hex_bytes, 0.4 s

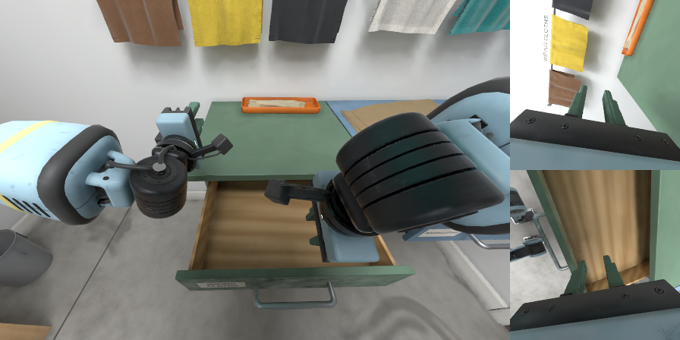R 109 295 144, 0 96 27, -1 -27 96, 32. L -134 186 365, 1 -3 100, 1 100 3, 30. Base. Head 0 45. Camera 1151, 0 71 71, 100 0 0

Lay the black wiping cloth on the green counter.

6CFB858104F27F6812B63943805869862803802BAB800800800800800
